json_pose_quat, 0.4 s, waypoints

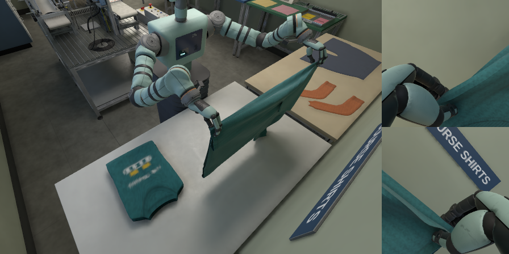R 655 -350 456, 47 1 -88, 88 0 47, 0, tips 14 35 103, 18 48 105, 4 48 105. L 660 266 455, 47 0 -89, -89 0 -47, 1, tips 13 -36 103, 17 -49 105, 4 -49 105. Base. Camera 884 -634 928, -48 39 -78, 63 78 0
{"right": {"position": [0.655, -0.350, 0.456], "rotation": [0.168, 0.685, 0.687, 0.173], "gripper": 0.000, "thumb": [0.014, 0.035, 0.103], "index": [0.018, 0.048, 0.105], "middle": [0.004, 0.048, 0.105]}, "left": {"position": [0.660, 0.266, 0.455], "rotation": [0.169, -0.685, 0.688, -0.169], "gripper": 0.001, "thumb": [0.013, -0.036, 0.103], "index": [0.017, -0.049, 0.105], "middle": [0.004, -0.049, 0.105]}, "base": [0.000, 0.000, 0.000]}

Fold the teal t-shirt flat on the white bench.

{"right": {"position": [0.693, -0.350, 0.502], "rotation": [0.202, 0.679, 0.677, 0.200], "thumb": [0.017, 0.061, 0.089], "index": [0.017, 0.029, 0.095], "middle": [0.004, 0.038, 0.100]}, "left": {"position": [0.698, 0.266, 0.500], "rotation": [0.202, -0.677, 0.678, -0.203], "gripper": 0.000, "thumb": [0.016, -0.061, 0.089], "index": [0.016, -0.030, 0.095], "middle": [0.003, -0.039, 0.100]}}
